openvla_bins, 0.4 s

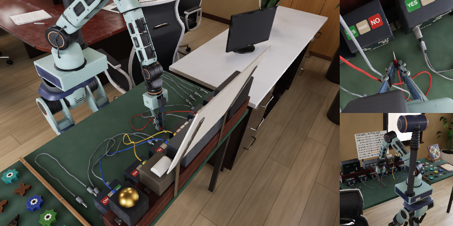R -49 56 1143, 8 81 58, -71 45 -54, 13. Base. Camera 833, 3 -74 -67

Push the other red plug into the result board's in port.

125 115 119 128 127 127 0 128 128 128
